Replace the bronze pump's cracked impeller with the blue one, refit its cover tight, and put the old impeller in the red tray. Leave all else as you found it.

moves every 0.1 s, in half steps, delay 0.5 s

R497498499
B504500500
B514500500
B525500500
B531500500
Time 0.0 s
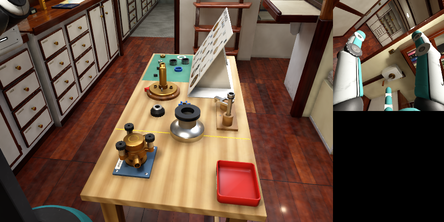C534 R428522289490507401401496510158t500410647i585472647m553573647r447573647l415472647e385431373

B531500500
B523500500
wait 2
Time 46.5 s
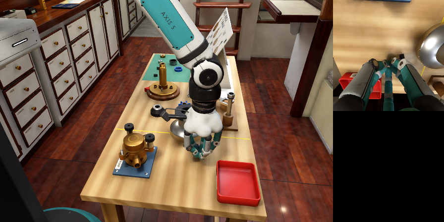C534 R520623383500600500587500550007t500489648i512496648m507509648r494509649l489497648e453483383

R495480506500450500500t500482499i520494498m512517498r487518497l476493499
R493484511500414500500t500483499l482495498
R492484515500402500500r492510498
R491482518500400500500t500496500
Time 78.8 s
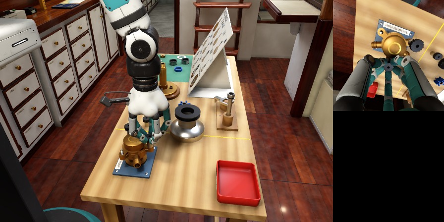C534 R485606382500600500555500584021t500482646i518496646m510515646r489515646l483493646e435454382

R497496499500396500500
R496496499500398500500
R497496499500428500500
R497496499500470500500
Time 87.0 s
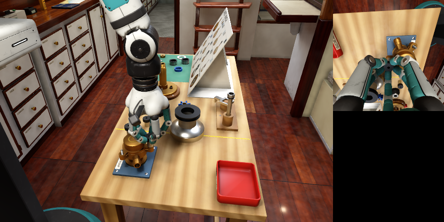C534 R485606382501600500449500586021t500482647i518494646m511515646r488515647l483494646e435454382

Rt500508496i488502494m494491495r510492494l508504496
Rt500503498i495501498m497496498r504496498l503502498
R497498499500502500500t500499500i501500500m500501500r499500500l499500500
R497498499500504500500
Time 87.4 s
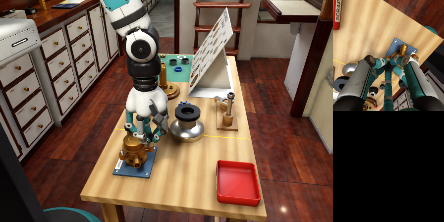C534 R485606382500600500419500559021t500482647i518494646m511515646r488515647l483494646e435454382

R497498499500508500500m500501500r500501500
R497498499500540500500t500499500i501500500m500501500r500501500l499500500
R497498499500580500500t500498500i502499500m501502500r499502500l498499500
R497498499500600500500t500494499i505498499m503505499r496505499l494498499
R497498499499604498500t500495499m503504499r497504499l494498499
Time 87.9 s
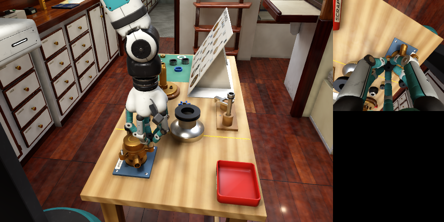C534 R485606382500600500420500560024t500480647i519494647m512516647r488515648l481494646e435454382

R497498499499604498500i503499500m502502500l496499500
R497498499502602499500t500499500r500501500l499500501
R497498497502602499500t500501500l501500501
R497498497500604500500t500501500
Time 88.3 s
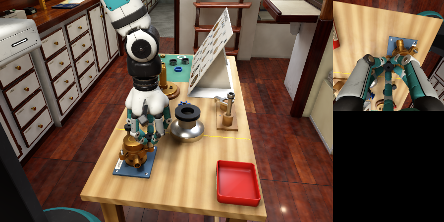C534 R485606382500600500460500591029t500477647i521493647m513518646r487518647l479493646e435454382

R497498499500604500500
R498498501500604500500
R497500499500604500500
R497500499502604499500
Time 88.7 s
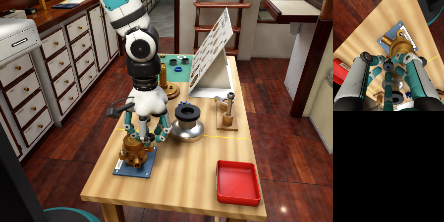C534 R485606382500600500527500596035t500474646i525492647m515521646r485520647l475492646e435454382

R497498499502604499500
R497496499500604500500
R497498499500602500500
R497498499500602500500
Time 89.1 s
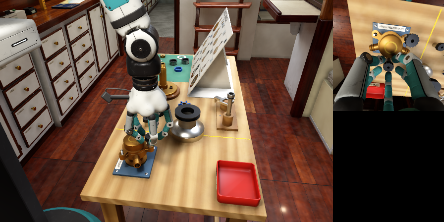C534 R485606382500600500588500548035t500475646i525492647m515521646r485520647l476492646e435454382

R497498499500604500500
R499498498502604499500
R499498498501604497500
R497498497500604500500
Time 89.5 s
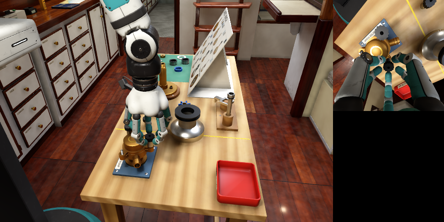C534 R485606382500600500596500471035t500475646i525492647m515521646r485520647l476492646e435454382

R496498499500602500500
R497498499500604500500
R497498499500604500500
R497498499500604500500
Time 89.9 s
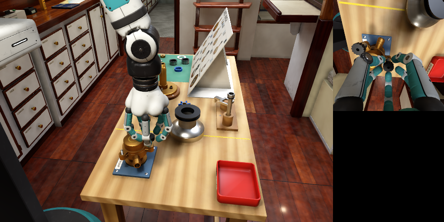C534 R485606382500600500546500411035t500475646i525492647m515521646r485520647l476492646e435454382

R497498499500602500500
R497498499500576500500
R497498499499534498500
hold
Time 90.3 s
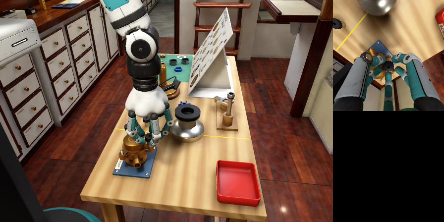C534 R485606382500600500469500405035t500475646i525492647m515521646r485520647l476492646e435454382

hold
hold
Rt500503500i496501500m498497500r503497500l503501500
R497500499500498500500t500504500i495502500m497496500r503496500l504501500
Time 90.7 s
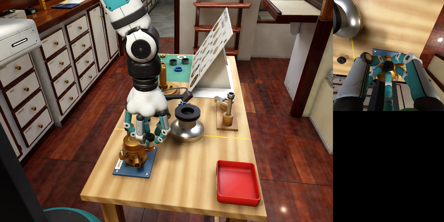C534 R485606382500600500418500442035t500475646i525492647m515521646r485520647l476492646e435454382

R497500499500496500500t500504500i495502500r503496500l504501500
R497498499500486500500t500504500i495502500m497496500r503495500l504501500
R497498499500452500500t500504500i495502500m497496500r503495500l504501500
R497498499500416500500t500505500i499500499m497496500r504495499l505502500
R497498499500398500500t500501499i496500498m499498499r503497498l502501499
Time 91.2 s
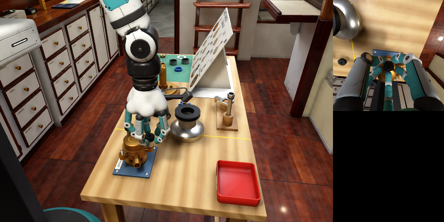C534 R485606382500600500418500443032t500476646i523492647m514520647r486519647l477493646e435454382

R497500499500396500500t500504497i492502496m496494496r506494495l506503496
R497500499500396500500t500508495i487504494m493490493r508490493l510504494
R497498499500396500500i486504493m493489492r509489492l511504493
R497498499500396500500t500508496i487504493m494489493
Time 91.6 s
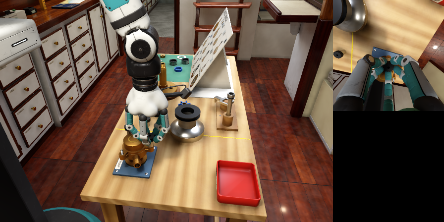C534 R485606382500600500436500423024t500480647i519494648m511517647r488515648l481493647e435454382

R497498499501396502500m494489494l511503494
R497496499501396502500
R497496499500396500500
R497496499500398500500
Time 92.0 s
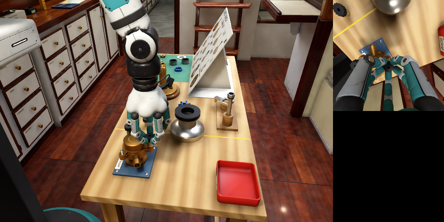C534 R485606382500600500510500401022t500481646i518494647m511516646r489515647l482494646e435454382

R496496499500396500500
R496496499500396500500
R497496499500396500500
R497496499500396500500
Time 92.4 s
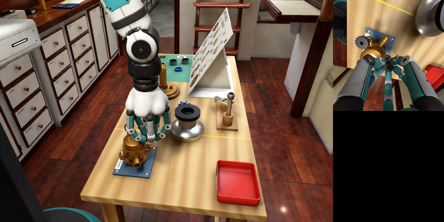C534 R485606382500600500578500438021t500481646i518494647m511516646r489514647l482494646e435455382

R496496499500396500500
R496496499500396500500
R497496499500396500500
R497496499500396500500
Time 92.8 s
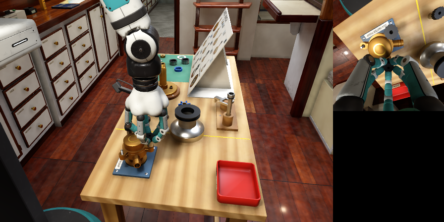C534 R485606382500600500599500512021t500481646i518494647m511516646r489515647l482494646e435454382

R497496499500396500500
R497496499500396500500
R497496499500398500500
R497496499499398498500i488505494m495489494r509490493
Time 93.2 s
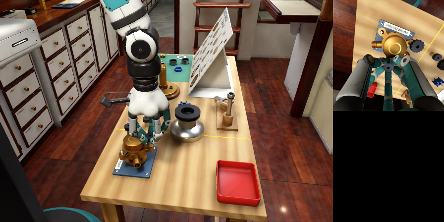C534 R485606382500600500553500585021t500481646i518494646m510516646r489514647l482494646e435454382

R497496499499396498500
R497496499500398500500
R497496499500432500500
R497496499500474500500
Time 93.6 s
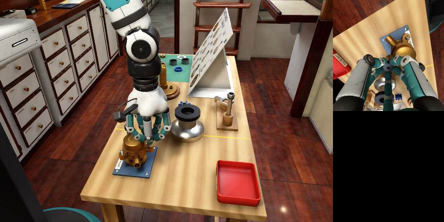C534 R485606382500600500486500599021t500481646i518494646m510515646r489514647l482494646e435454382

hold
hold
hold
hold
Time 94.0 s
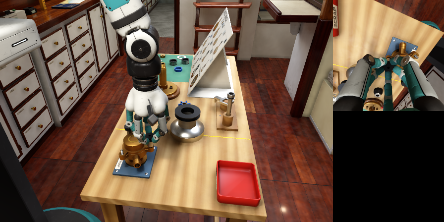C534 R485606382500600500422500563021t500481646i518494647m511515646r489514647l482494646e435454382

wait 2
Rt500505497i493503496m497493496r505494496l507502497
R497496499502502499500t500501500i499501500m499499500r501499500l501500500
R497496499502504499500t500499500i501500500m500501500r500501500l499500500
R497496499500512500500m500501500r500501500
R497498499500548500500t500499499i501500499m501500499r500501499l499500499
R497498499500586500500m501501499r499500499
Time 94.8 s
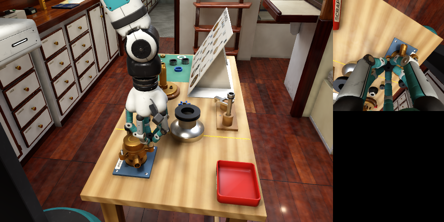C534 R485606382500600500419500559021t500481646i518494647m511515646r489514647l482494646e435454382

R497498499500600500500t500496500i504499500m503503500r497503500l496498500
R497498499500602500500t500496500m502503500r497503500
R497498499500604500500t500497500l497499500
R497498499500604500500t500499500i502499500r499502500l499500500
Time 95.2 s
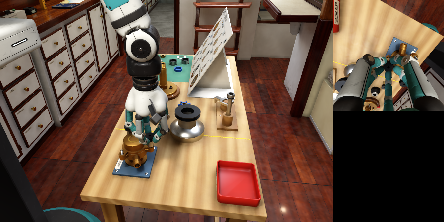C534 R485606382500600500425500566025t500479646i520494647m512517647r488516647l480494647e435454382

R497498499500604500500m501501500
R497498499500604500500
R497498499500604500500l499500501
R497498499500604500500
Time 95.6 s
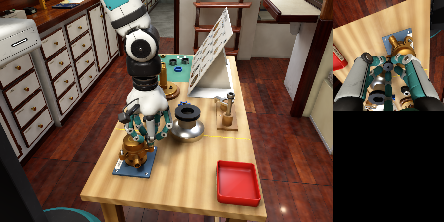C534 R485606382500600500492500600032t500475646i523493647m514519646r486519647l477492646e435454382

R497498499500604500500
R497498499500604500500
R497498499500602500500
R497498497502602499500
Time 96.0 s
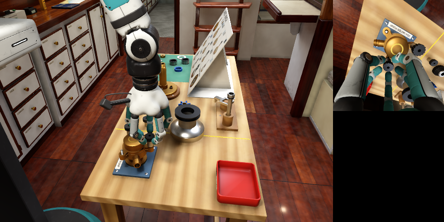C534 R485606382500600500566500575034t500475646i524492647m515520646r485520647l477492646e435454382

R497498497501604497500
R497498499500604500500
R498498501500604500500
R497498499500604500500
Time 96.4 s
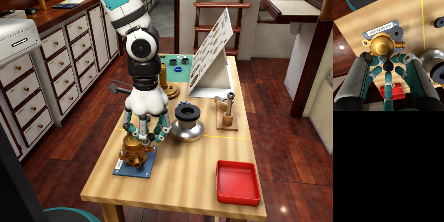C534 R485606382500600500600500506034t500475646i524492647m515520646r485520647l476492647e435454382

R497498499500604500500
R497498499500604500500
R497498499500602500500
R497498499500602500500
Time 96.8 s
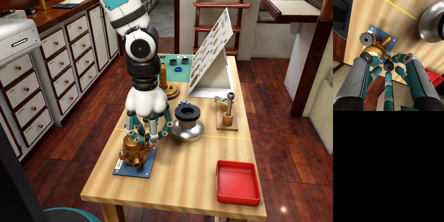C534 R485606382500600500574500433034t500475646i524492647m515520646r485520647l476492647e435454382

R497498499499604498500
R497498499499604498500
R497498499502600499500
R497498499502568499500
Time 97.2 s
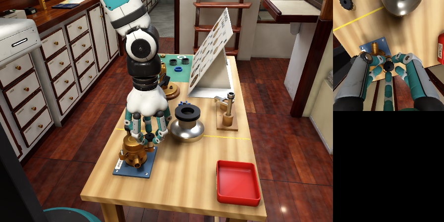C534 R485606382500600500504500400034t500475646i524492647m515520646r485520647l476492647e435454382

R497498497500526500500
R497498499
hold
R497498499500500500500
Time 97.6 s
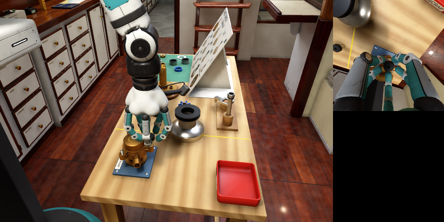C534 R485606382500600500425500433034t500475646i524492647m515520646r485520647l476492647e435454382

hold
Rt500502501i496501500m499498501r502497500l504501500
R497500499500498500500t500504501i494502500m497497501r503496500l506502500
R497500499500496500500t500504500m497496500r503495499
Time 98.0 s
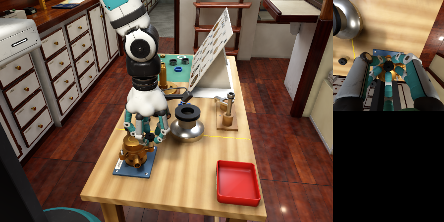C534 R485606382500600500418500443034t500475646i524492647m515520646r485520647l476492647e435454382

R497500499500496500500t500506500i494502500m496495500r504495500l506502500
R499498498500478500500t500506500i498501500m496495500r503496500l506502500
R497498499500440500500t500501500i499500499m496495500r501500500l502500499
R497500499500410500500t500503498i493501497m497495497r504496497l506502497
R497500499500398500500t500506496i488503494m495491494r507492494l510504494
R497498499502396499500t500510494i485504492m493489491r509489492l514506492
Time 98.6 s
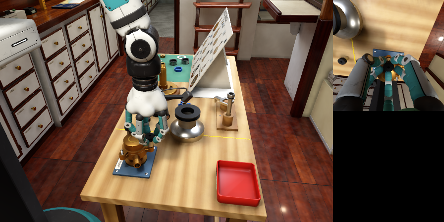C534 R485606382500600500419500442027t500478647i520493647m513518647r488517647l480494647e435454382

R497498499502396499500t500509495
R497498499500396500500i486503493r508490493l513505493
R497496499500396500500t500508496
R497496499500398500500i486502493l512505493
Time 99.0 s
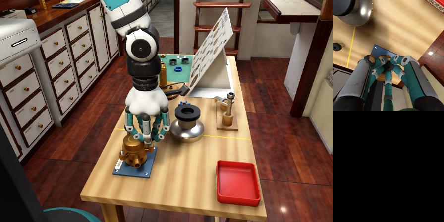C534 R485606382500600500449500414023t500480647i520494647m511516648r488515647l482494648e435454382

R497498499500398500500
R497496499500396500500
R497496499502396499500
R497498499502396499500
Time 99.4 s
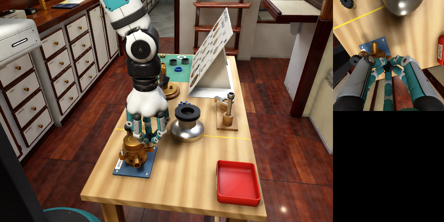C534 R485606382500600500526500403021t500481646i519495647m511515646r489515646l483494647e435454382

R497496499500396500500
R496496499500396500500
R496496499500396500500
R496496499500398500500
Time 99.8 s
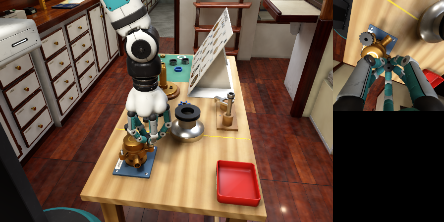C534 R485606382500600500587500450022t500481646i519495647m511515646r489515646l483494647e435454382

R496496499500398500500
R496496499500396500500
R496496499500396500500
R496496499500396500500
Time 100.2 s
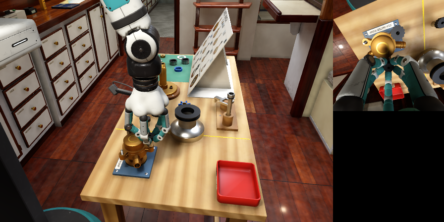C534 R485606382500600500596500527022t500481646i518495647m511515646r489515646l483494647e435454382

R496496499500396500500
R495496497500396500500
R497496497500398500500
R497498499500398500500
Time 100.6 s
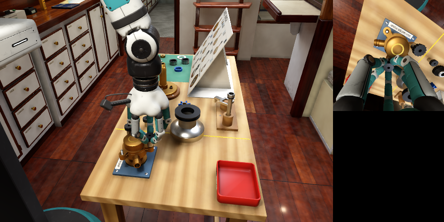C534 R485606382500600500540500592022t500481646i518495647m511515646r489515646l483494647e435454382

R497500499500396500500
R497498499500396500500
R497496499500404500500
R497494499500440500500
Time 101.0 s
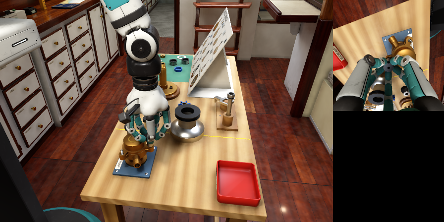C534 R485606382500600500472500596021t500481646i518494647m511515646r489515646l483495647e435454382

R497492497
R497492497
R497494499
hold
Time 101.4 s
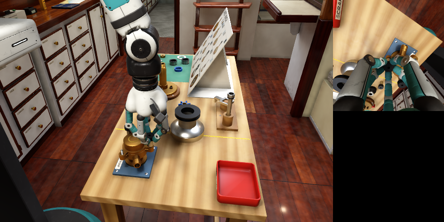C534 R485606382500600500412500547021t500481646i518494647m511515646r489515646l483495647e435454382

hold
hold
hold
hold
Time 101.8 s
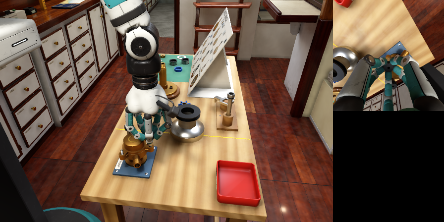C534 R485605382500600500403500522021t500481646i518494647m511515646r489515646l483495647e434453382

R497500499
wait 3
R497492497
R497486497i486502493m493490494r509491494l512505493
R497480499
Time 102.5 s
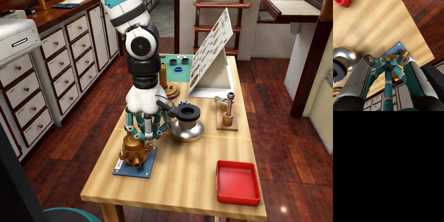C534 R485605382500600500403500523021t500481646i518494647m511515646r489515646l483495647e434453382

R497476499502506499500
R502478499502542499500
R506484500500580500500m491491494r507490494
R516490503500596500500
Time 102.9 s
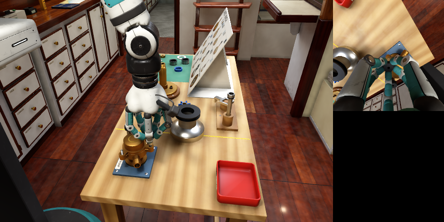C534 R485604382500600500403500523021t500481646i518494647m511515646r489515646l483495647e434453382

R521496506500598500500
R523506505500600500500
R525514505500600500500
R525522507500598500500i486504493r507489494l512503494
